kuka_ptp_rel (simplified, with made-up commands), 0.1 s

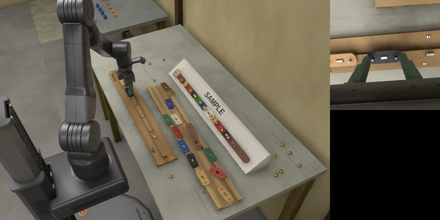R joints -59 40 96 0 44 59, 348 354 52, 0 1 -100, 0 -100 -1, 59. Torso joints 477. Base. Camera 83 -791 1020, 26 67 -70, 91 -41 -5

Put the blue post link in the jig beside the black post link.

PTP_REL {A1 2.80, A2 0.57, A3 -2.32, A4 2.30, A5 3.67, A6 -4.24}
GRIP(63.5)
